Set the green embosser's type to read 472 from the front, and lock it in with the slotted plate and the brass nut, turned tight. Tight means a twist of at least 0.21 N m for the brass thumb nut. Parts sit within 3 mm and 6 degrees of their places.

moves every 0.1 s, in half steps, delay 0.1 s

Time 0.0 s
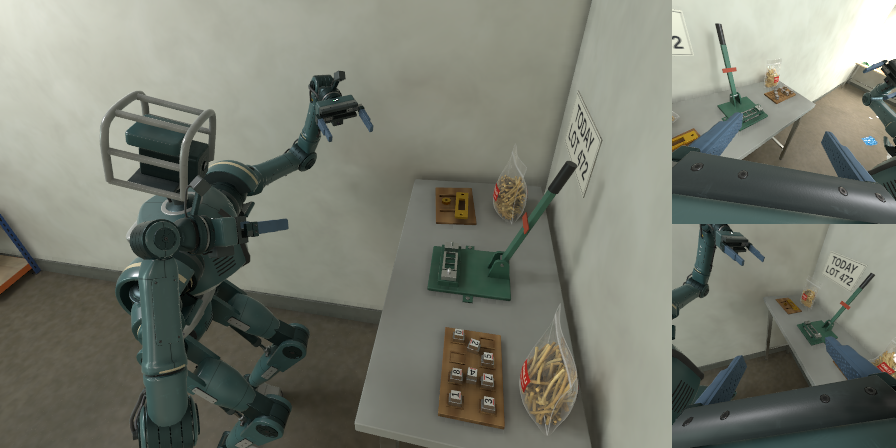C537 R456618413563543565578463449110e419656334 L501619510534534412407498463110e454667578

hold
R500496500 L500496500
R500486500e500486500 L500486500e500486500
R500472500e499472499 L500472500e499470501
R500458500e501460501 L500458500e501460499
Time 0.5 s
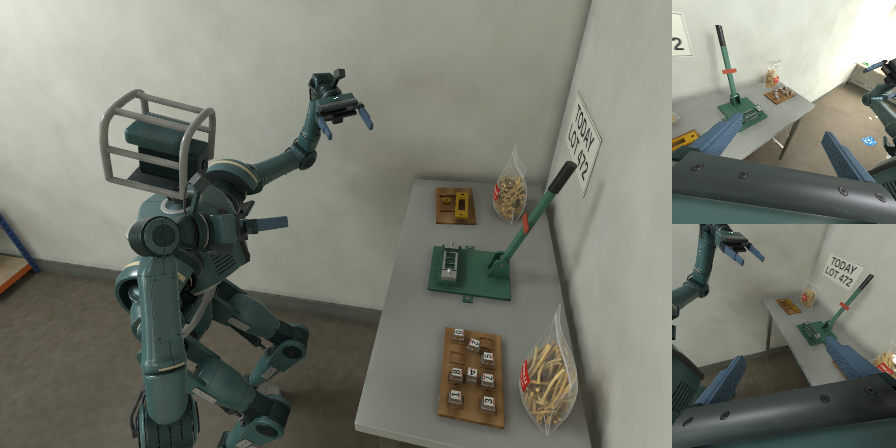C537 R456617413563543565578463449110e420655334 L501618510534534412407498463110e455666578

R500450500e506452503 L500450500e506454497
R500458500e504458501 L500458500e503458497
R500462500e500462500 L500462500e500462500
R500460500e500460500 L500460500e500460500
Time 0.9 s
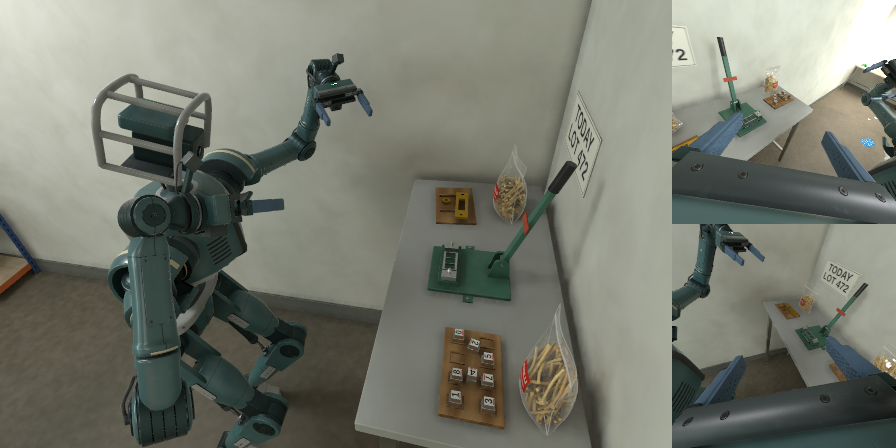C537 R456606413563543565578463449110e420645334 L501607510534534412407498463110e455656578

R500460500e500460500 L500460500e500460500
R500462500e500462500 L500462500e500462500
R500464500e500462500 L500464500e500464500
R500464500e499464499 L500466500e499464501
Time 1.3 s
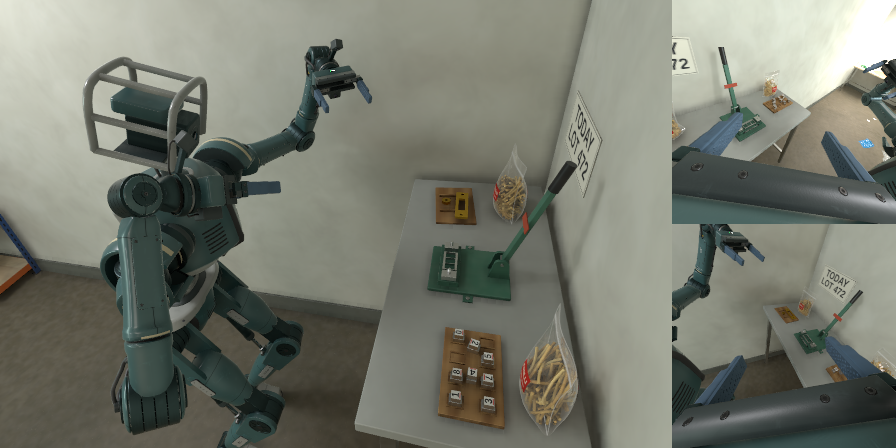C537 R456597413563543565578463449110e420636334 L501598510534534412407498463110e455647578

R500466500e499466499 L500466500e499466501
R500468500e500468500 L500466500e500466500
R500466500e500466500 L500466500e500466500
R500470500e499468499 L500470500e499470501
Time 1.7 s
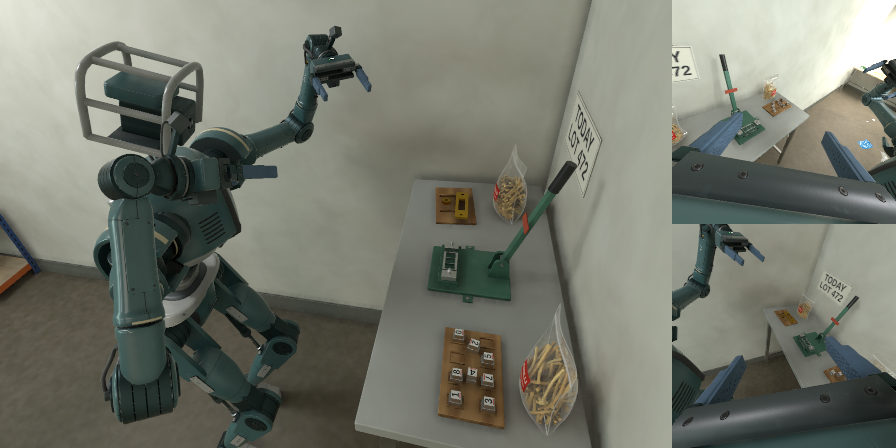C537 R456589413563543565578463449110e420628334 L501590510534534412407498463110e455640578

R500480500e494478497 L500480500e494478503
Re496490496 Le496488502
hold
hold
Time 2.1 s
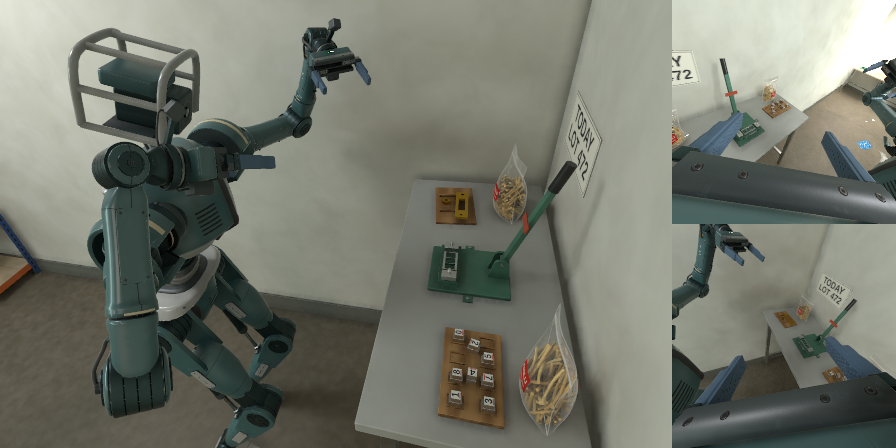C537 R456586413563543565578463449110e419624334 L501587510534534412407498463110e455635578

hold
hold
B501499500
B505496500
B513490500
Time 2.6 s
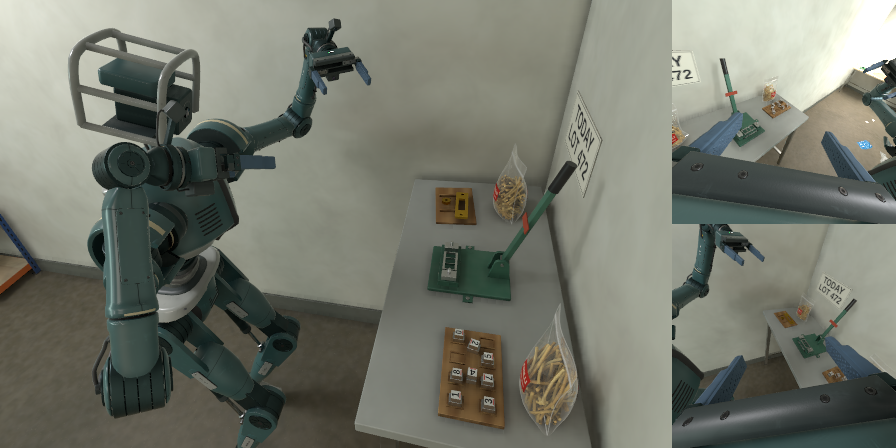C537 R456586413563543565578463449110e419624333 L501587510534534412407498463110e455635578

B521484500
B529478500
B535473500
B539470500
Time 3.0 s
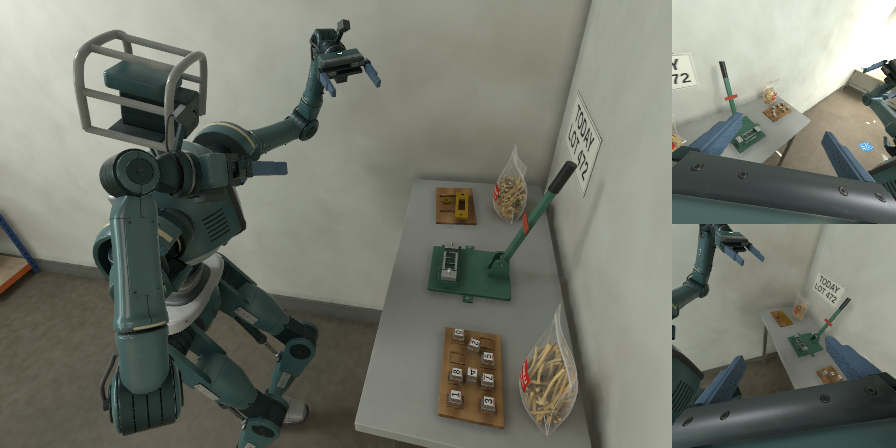C537 R462585407563543565578463449110e427624326 L507587504534534412407498463110e462635570

B542468500
B544466500
B544466500
B542468500
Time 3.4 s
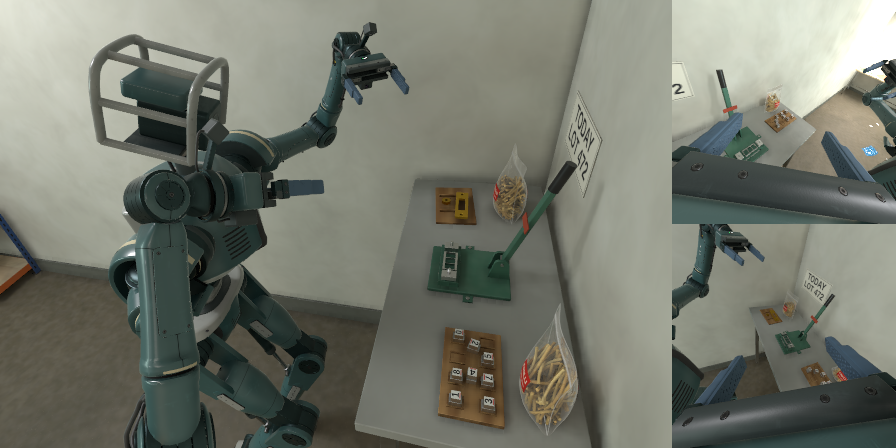C537 R479585388563543565578463449110e443624308 L524587485534534412407498463110e478635553

B539470500
B534473500
B529477500
B522483500
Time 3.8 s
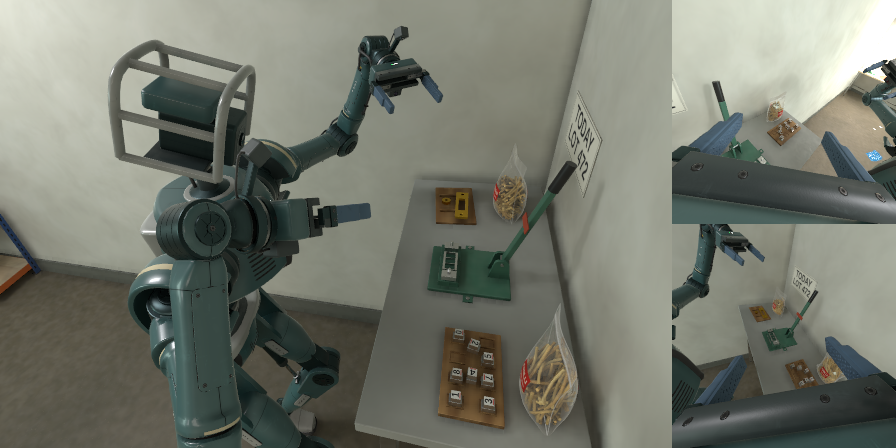C537 R495586371563543565578463449110e458624292 L540587468534534412407498463110e493635536

B515489500
B507495500
hold
hold
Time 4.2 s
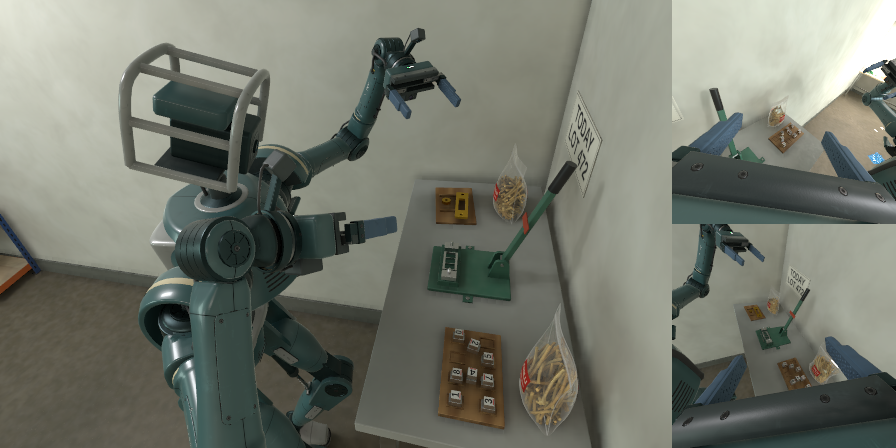C537 R501586364563543565578463449110e464624285 L546587462534534412407498463110e499635530

L500500500 B500500500
L507508493502500504500
L515522478505498510500
L522538464506498517500e519510482
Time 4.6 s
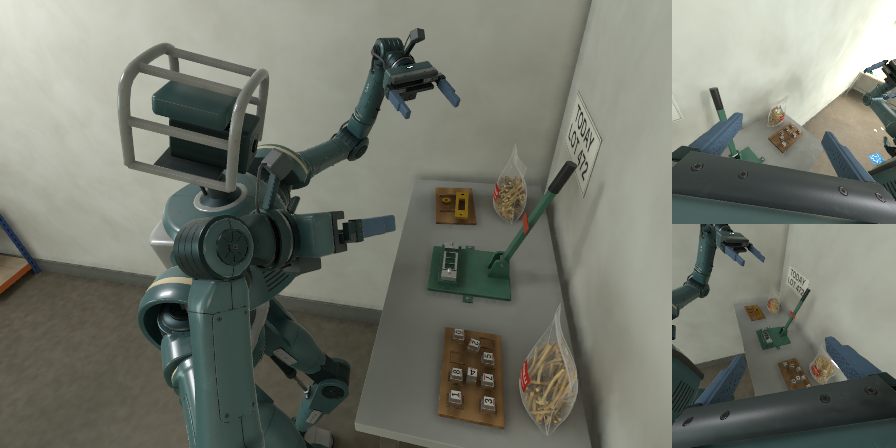C537 R501585365563543565578463449110e464624286 L546587462534534412407497463110e500635530

L530558446508496524500e530514470
L535576429514494529500e538512461
L533590411519492533500e544510451
L526600400524490533500e547510443
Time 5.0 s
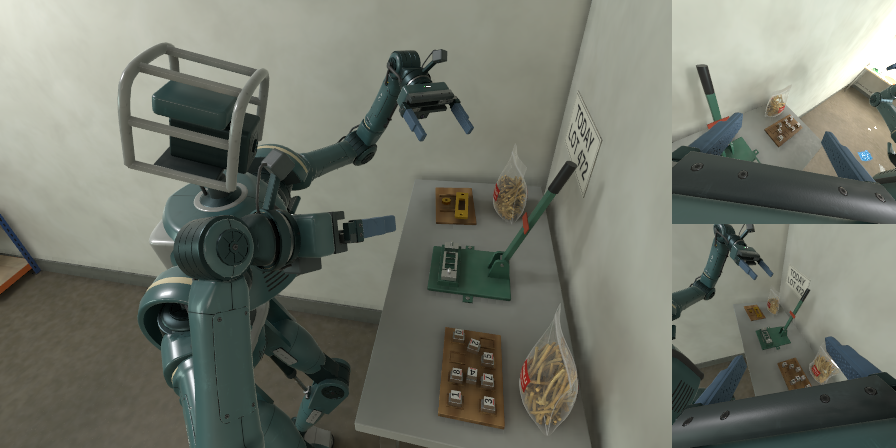C537 R501586365563543565578463449110e464624285 L552600450529546416410484459110e506637523

L515610392528490531500
L505612388530488527500
L492614387534488522500
L482612392535486515500
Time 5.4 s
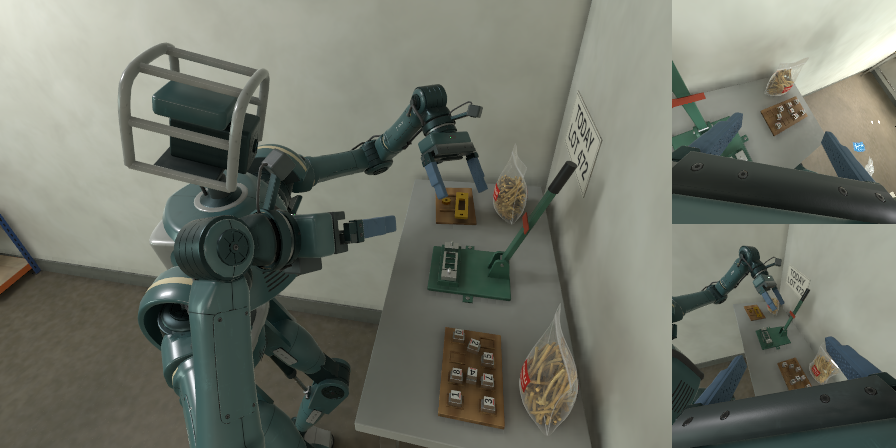C537 R501586365563543565578463449110e464624285 L556624426521568430419472448110e517639509

L473606402533486508500
L468594414531486501500e528496422
L467582427528488496500e522492428
L467570438525490493500e517492434
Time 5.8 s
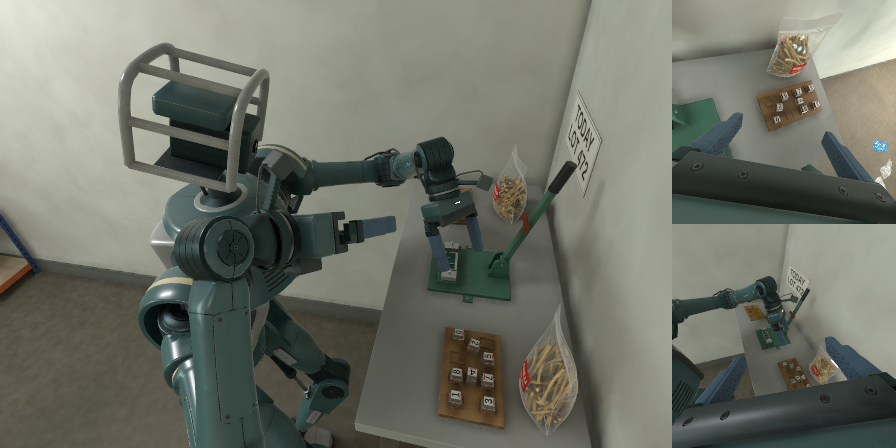C537 R501586365563543565578463449110e464624285 L551648404521586453427481434110e525639492

L469556450519492491500e511494443
L476544464514494491500e506498457
L482530475510496492500e504498469
L491516486e502498483
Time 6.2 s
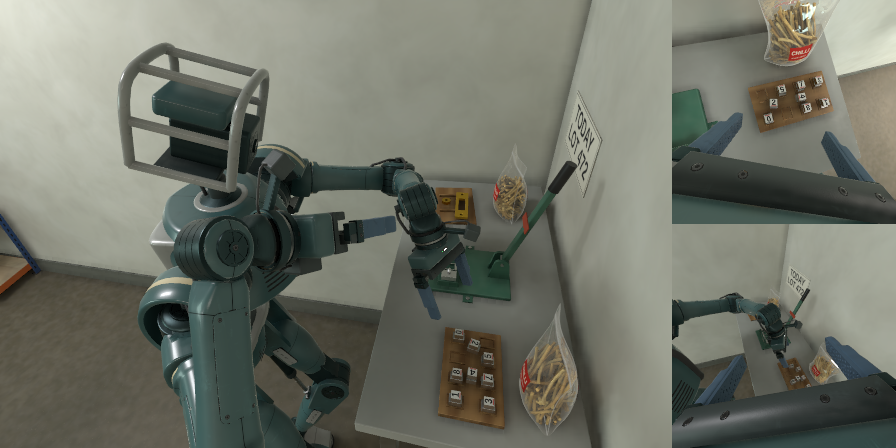C537 R501586365563543565578463449110e464624285 L545660393528590467431495428110e527638479

L496508496501500499500
L499502499
hold
hold
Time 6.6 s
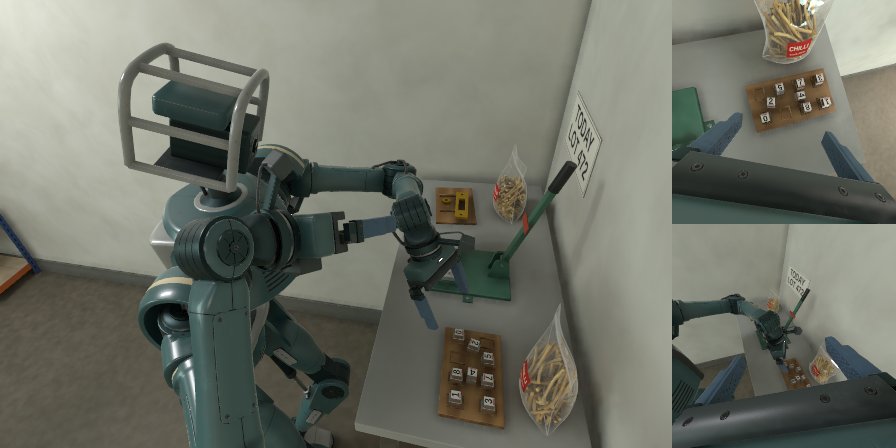C537 R501586365563543565578463449110e464624285 L543664390531591471432500427110e528638477

L505500494500496500460
L512500484500490500460
L525500458500476500460
L541504434500462500460
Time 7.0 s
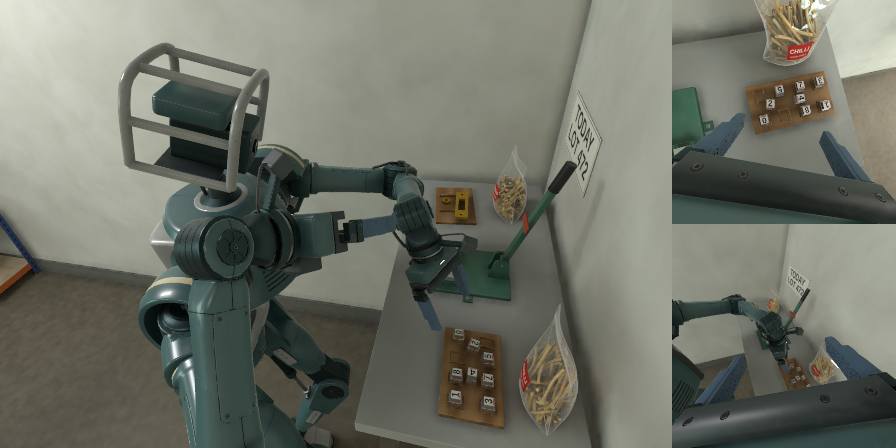C537 R501585365563543565578463449110e464624285 L544664388532591472434500424100e528637475

L550518418499454501460
L551534417499452501460
L542550436500462500460
L526562459499476499460
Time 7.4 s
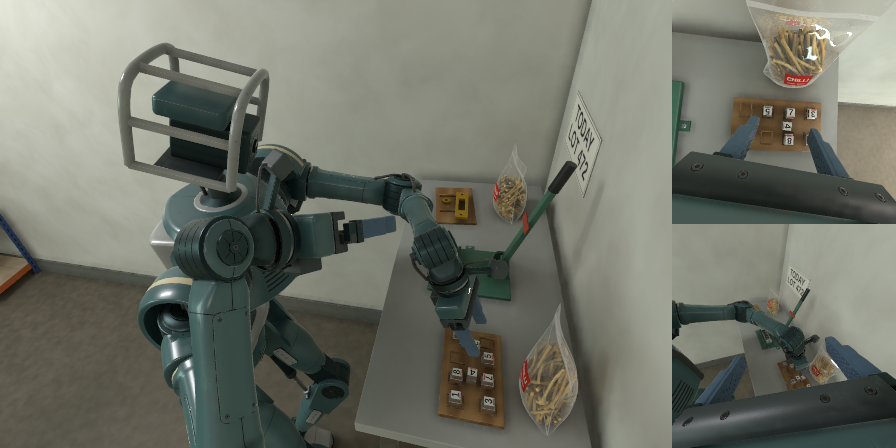C537 R501586365563543565578463449110e464624285 L553667374537591482458499409068e527635453

L513564480499488499468
L505558494
L503542500
L500524500
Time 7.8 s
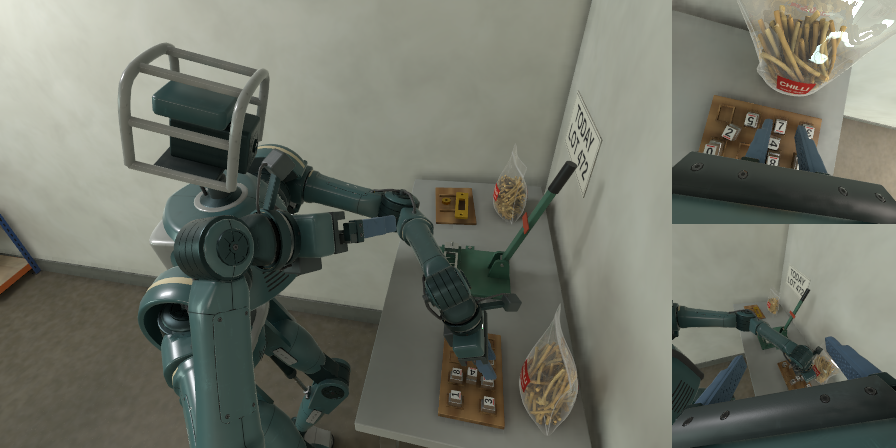C537 R501586365563543565578463449110e464624285 L558681366540591489473500404028e524640446

L500510500
hold
hold
hold
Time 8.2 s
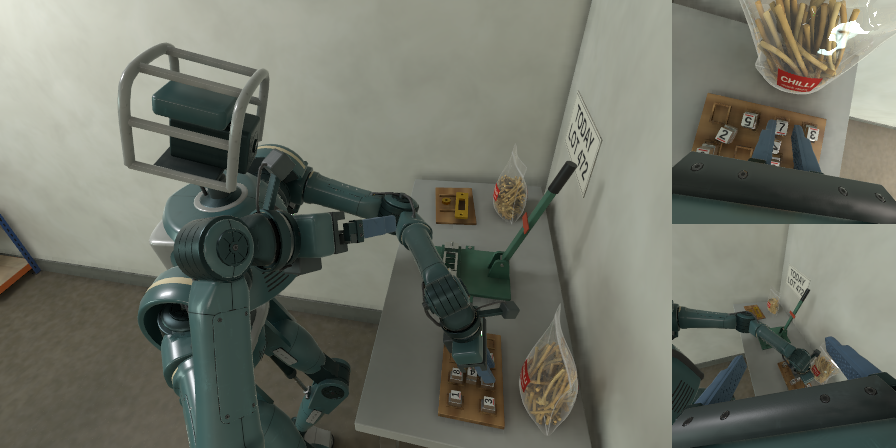C537 R501586365563543565578463449110e464624285 L558685367540591488473500404023e524642446

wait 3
L501502501
L501504501
L500512503
L501520501
L500522500
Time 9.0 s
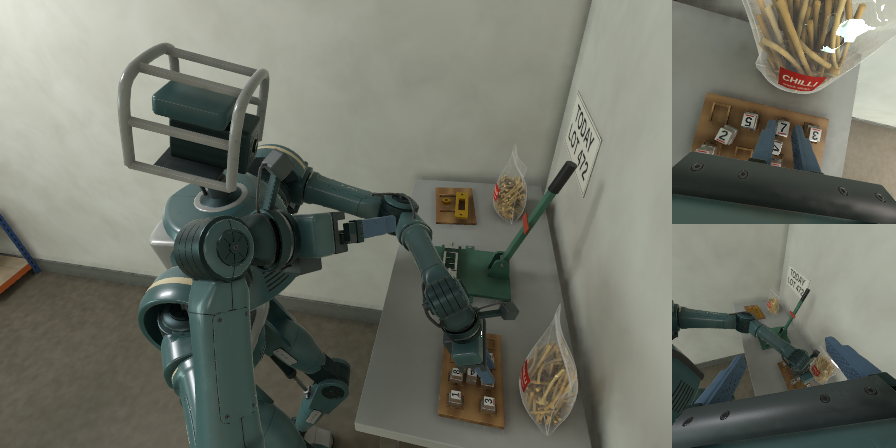C537 R501586365563543565578463449110e464624285 L559687367540591488473500404023e524643447

L500520500
L500514500
L500508500500500500477
hold
